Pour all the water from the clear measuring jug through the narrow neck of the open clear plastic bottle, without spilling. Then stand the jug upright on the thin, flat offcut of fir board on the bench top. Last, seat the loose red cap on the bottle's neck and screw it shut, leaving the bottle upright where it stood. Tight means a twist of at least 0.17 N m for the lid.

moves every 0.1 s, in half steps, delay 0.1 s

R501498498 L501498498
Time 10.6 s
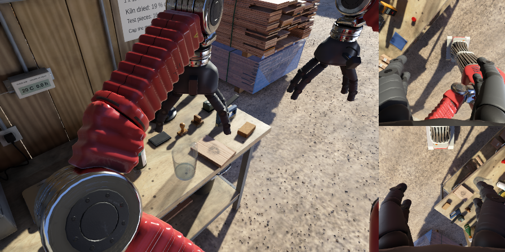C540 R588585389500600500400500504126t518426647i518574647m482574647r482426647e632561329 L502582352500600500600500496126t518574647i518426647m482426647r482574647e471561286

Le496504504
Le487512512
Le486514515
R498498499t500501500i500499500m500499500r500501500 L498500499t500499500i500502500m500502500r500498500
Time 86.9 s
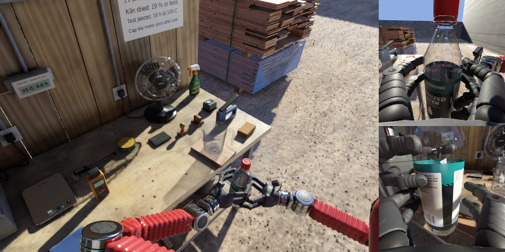C540 R551703395404500527527501596090t518446646i518551647m482552647r482447647e672696328 L550688395575500566566501425066t518543646i518461646m482461646r482542646e447648314

hold
hold
hold
hold
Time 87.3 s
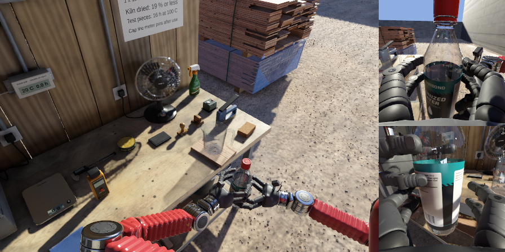C540 R551703395404500527527501596098t518443646i518556647m482557647r482443647e672696328 L550688395575500566566501425066t518543646i518461646m482461646r482542646e447648314

hold
hold
R512498495
R527498491
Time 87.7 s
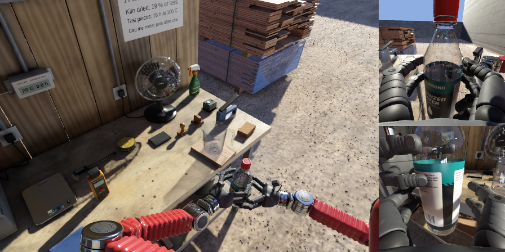C540 R552703395404500527527501596098t518443646i518556647m482557647r482443647e673696328 L550687395575500566566501425066t518543646i518461646m482461646r482542646e447648314

R547498486
R564496479 L498496499
R582496474 L490494502500496500500
R590496471e572490455 L479492507500492500500
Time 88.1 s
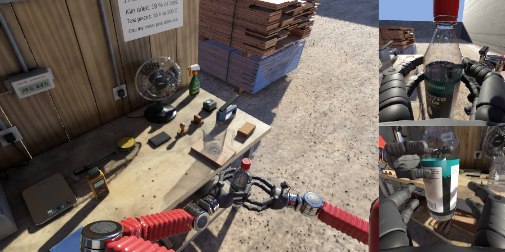C540 R564703392404500527527501596098t518443646i518556647m482557647r482443647e684695321 L549687395575500566566501425066t518543646i518461646m482461646r482542646e446648313

R581496476 L460490513500488500500
R568496480 L442488522500484500500
R546498485 L428486529500478500500
R527498491 L421484532500474500500
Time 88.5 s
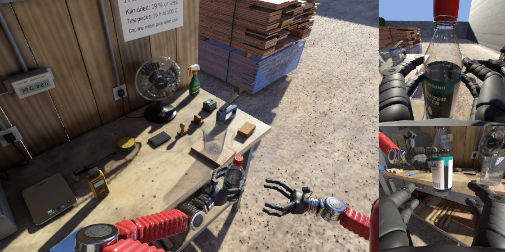C540 R580703387404500527527501596098t518443646i518557647m482557647r482443647e695693313 L539686399568500574574501432066t518543646i518461646m482461646r482542646e444645308

R513498497 L419484533500474500500
R503496499 L418484535500474500500
L419484533500474500500
L417486532500474500500
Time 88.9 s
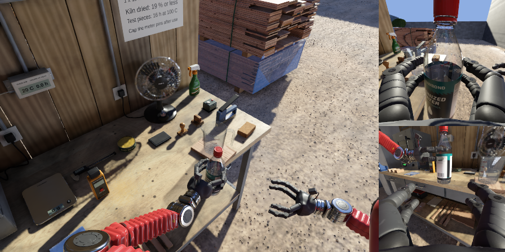C540 R583703387404500527527501596098t518443646i518557647m482557647r482443647e696693312 L522683406554500584584501446066t518543646i518461646m482461646r482542646e442642304

L419490533501474498500
L419492533500472500500
L418492535500472500500
L415492536500474500500
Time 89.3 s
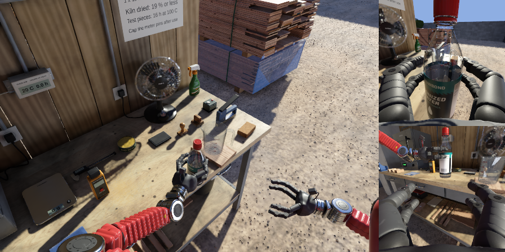C540 R583703387404500527527501596098t518443646i518557647m482557647r482443647e696693312 L501681415534500594594500466066t518543646i518461646m482461646r482542646e441640301

L416494534500474500500
L419494533500472500500e502494510
L418496535500472500500
L417498537500472500500
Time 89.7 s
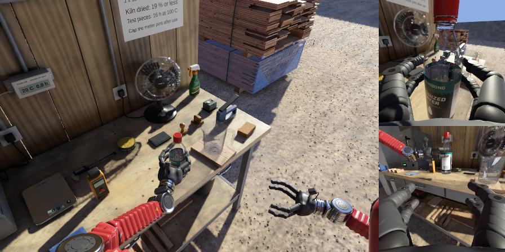C540 R583703386404500527527501596098t518443646i518557647m482557647r482443647e696693312 L482680423514500599599500486066t518543646i518461646m482461646r482542646e441639302

L418504535500474500500
L418502535500474500500
L419502536500474500500
L419502536500474500500
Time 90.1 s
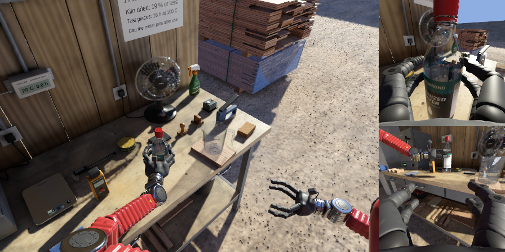C540 R583703387404500527527501596098t518443646i518557647m482557647r482443647e696693312 L463682431494500600600500506066t518543646i518461646m482461646r482542646e443641306

L426506532500478500500
L430510532500482500500
L443514529500490500500
L452518525500494500500
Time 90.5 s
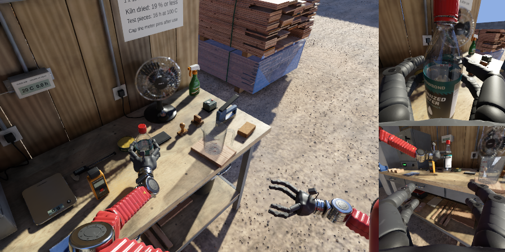C540 R583703387404500527527501596098t518443646i518557647m482557647r482443647e696693312 L448684438480500598598500520066t518543646i518461646m482461646r482542646e444643310

L460522522
L470524521
L481522515
L489520508
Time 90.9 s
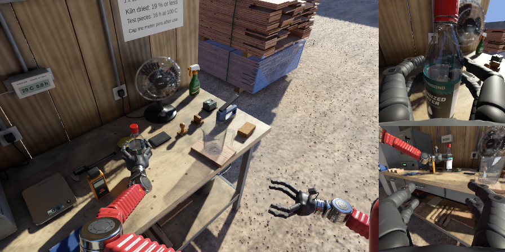C540 R583703387404500527527501596098t518443646i518557647m482557647r482443647e696693312 L439689444478500598598500522066t518543646i518461646m482461646r482542646e447647315

L496516504
L497514501
L500510500
L500506500
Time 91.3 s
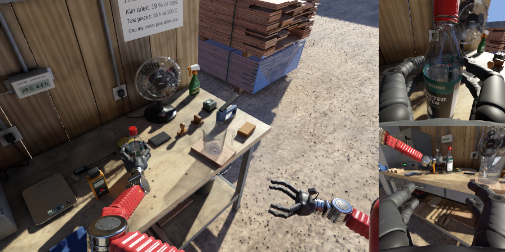C540 R583703387404500527527501596098t518443646i518557647m482557647r482443647e696693312 L437694445478500598598500522066t518543646i518461646m482461646r482542646e449650318

L499502497
hold
L501500498
hold
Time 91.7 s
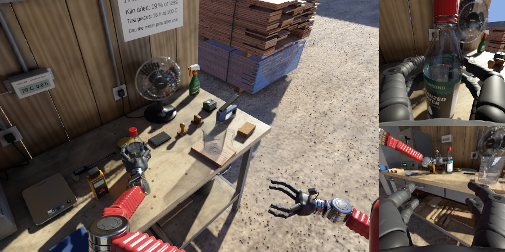C540 R583703386404500527527501596098t518443646i518557647m482557647r482443647e696693312 L437695445478500598598500522066t518543646i518461646m482461646r482542646e450651318

hold
hold
hold
Lt500493500i500513499m500513499r500486499
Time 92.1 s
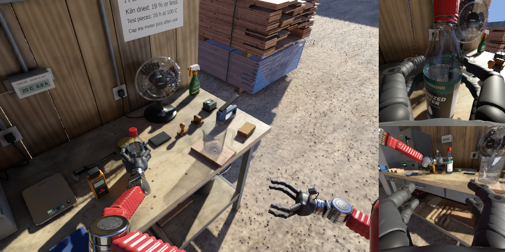C540 R583703386404500527527501596098t518443646i518557647m482557647r482443647e696693312 L437695445478500597597500522066t518543646i518461646m482461646r482542646e450651319

Lt499500500i500501500m500501500r500499500
Lt500501500i500499500m500499500r500501500
hold
Lt501500500i500500499m500500499r500501500
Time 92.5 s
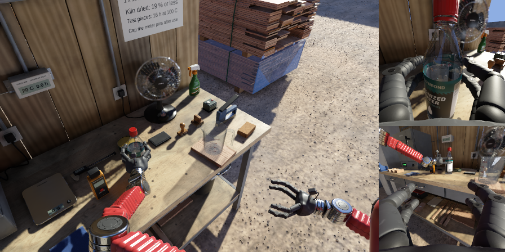C540 R583703386404500527527501596098t518443646i518557647m482557647r482443647e696693312 L437695445478500597597500522069t518545646i518459647m482459647r482544647e450651319

Lt500501500i500501500m500501500
Lt500505500i500496500m500496500r500504500
Lt500509500i500489500m500490500r500508500
Lt500510500i500486500m500486500r500511500
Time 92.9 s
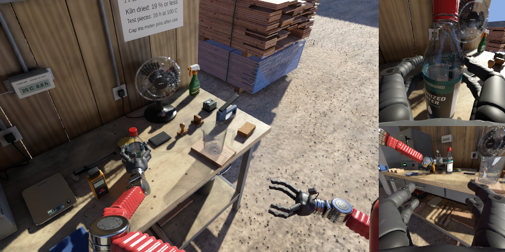C540 R583703386404500527527501596098t518443646i518557647m482557647r482443647e696693312 L437695445478500598598500522073t518547646i518458646m482457646r482546647e450651319

Lt500510500i500487500m500487500r500511500
Lt500505500r500506500
hold
Li500499500m500499500
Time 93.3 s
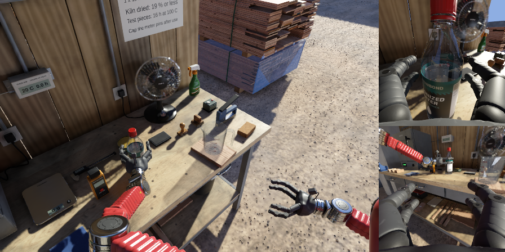C540 R583703387404500527527501596098t518443646i518557647m482557647r482443647e696693312 L437695446478500598598500522100t518558647i518443647m482443647r482558647e450651319

hold
hold
hold
hold
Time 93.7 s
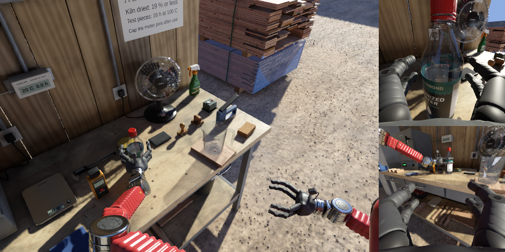C540 R583703387404500527527501596098t518443646i518557647m482557647r482443647e696693312 L437695446478500598598500522100t518558647i518442647m482442647r482558647e450651319

hold
L501496489e496490496
L504494479
L506492465
